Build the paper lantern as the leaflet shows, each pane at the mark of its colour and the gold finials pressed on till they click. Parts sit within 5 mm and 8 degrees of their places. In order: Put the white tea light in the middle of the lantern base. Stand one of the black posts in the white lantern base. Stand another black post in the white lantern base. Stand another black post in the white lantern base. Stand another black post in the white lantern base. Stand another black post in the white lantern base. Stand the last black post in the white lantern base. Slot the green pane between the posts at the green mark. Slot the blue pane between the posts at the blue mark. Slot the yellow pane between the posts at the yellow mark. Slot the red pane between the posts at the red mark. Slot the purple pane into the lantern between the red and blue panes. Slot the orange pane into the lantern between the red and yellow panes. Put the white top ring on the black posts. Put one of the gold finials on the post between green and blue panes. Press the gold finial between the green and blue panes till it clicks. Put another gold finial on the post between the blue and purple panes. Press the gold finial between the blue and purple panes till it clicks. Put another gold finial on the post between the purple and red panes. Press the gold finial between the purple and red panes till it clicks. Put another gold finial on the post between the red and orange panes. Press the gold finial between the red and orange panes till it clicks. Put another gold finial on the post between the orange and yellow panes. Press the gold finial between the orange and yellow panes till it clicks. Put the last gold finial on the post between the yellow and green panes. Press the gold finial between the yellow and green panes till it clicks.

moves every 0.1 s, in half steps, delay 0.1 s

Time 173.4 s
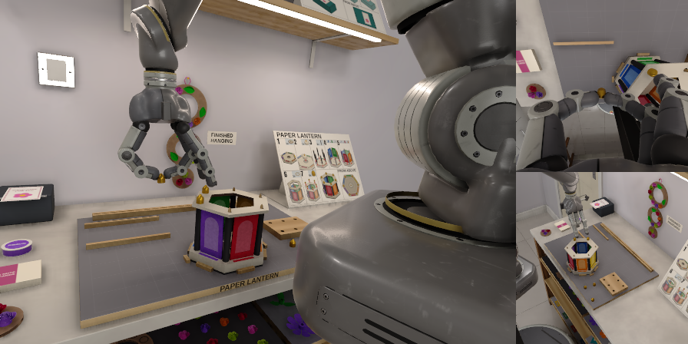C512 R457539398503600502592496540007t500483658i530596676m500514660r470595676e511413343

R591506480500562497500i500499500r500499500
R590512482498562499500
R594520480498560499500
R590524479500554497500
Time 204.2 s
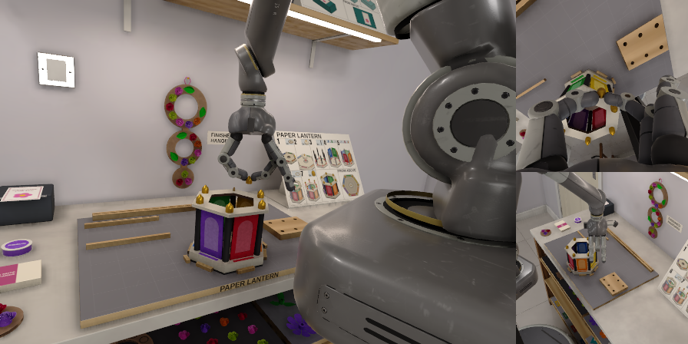C512 R496544430505600500600495499007t500483658i530605672m500513660r470599675e515413356

R479506487
R495502496
R500500500500500503500
hold
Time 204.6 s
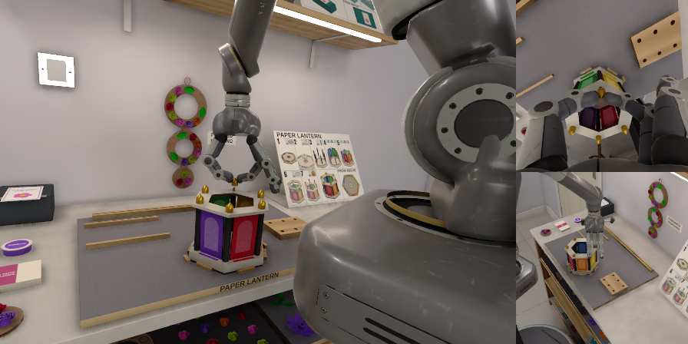C512 R490545427505600500600495501007t500483658i530605672m500513660r470595676e513414355

hold
hold
hold
R500502500
R500504497
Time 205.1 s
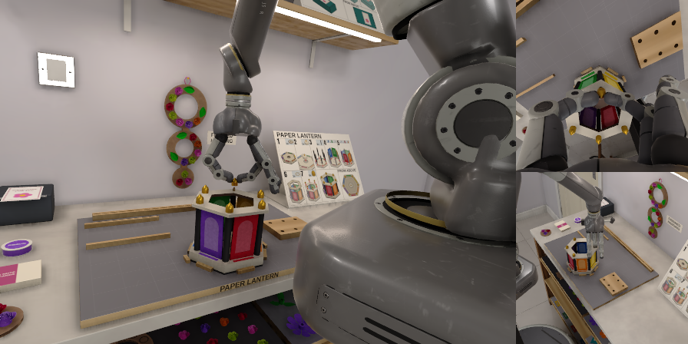C512 R490545427504600500600496501007t500483658i530605672m500513660r470595676e514414355

R498506496
R500508497
R501510498
R500510500
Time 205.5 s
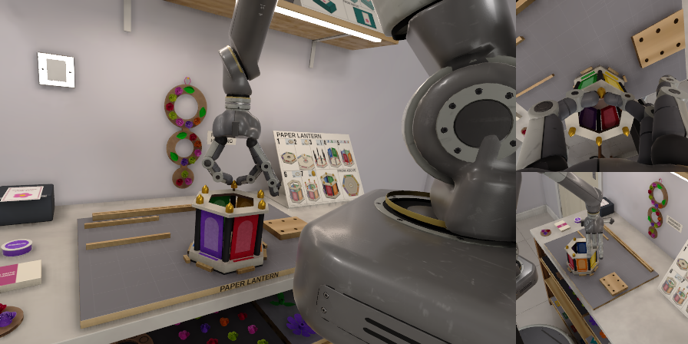C512 R490547426504600500600496501007t500483658i530605672m500513660r470595676e513414355

R500508500t500502499i500502499m500497498
R500504500t500500501i500501500m500499500
Rt500498500m500502500
R500498500t500497500m500503500
